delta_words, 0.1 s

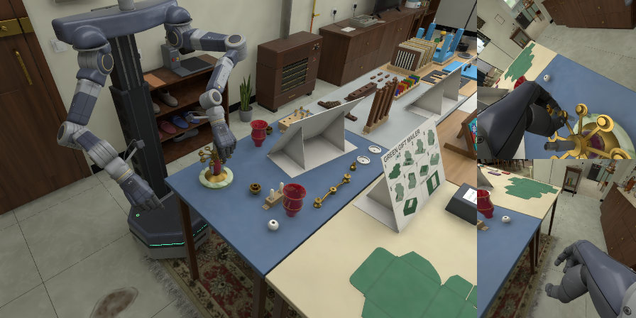R -275 765 720, 32 91 25, 60 1 -80, 24, tips 15 19 124, 15 74 125, 7 44 74, -10 40 66, -21 39 59. L -65 768 961, 3 100 -1, -45 2 89, 1, tips 17 -35 124, 16 -58 126, 7 -45 62, -10 -43 56, -22 -42 51. Base. Camera 917, 0 63 78, 100 0 0

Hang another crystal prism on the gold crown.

R right 0 tipaway 0 close 1t500500500i500501500m500500500r500500499l500500500 L right 0 tipaway 0 close 1t500495499i500506498m500500500r500500500l500500500 B500500500
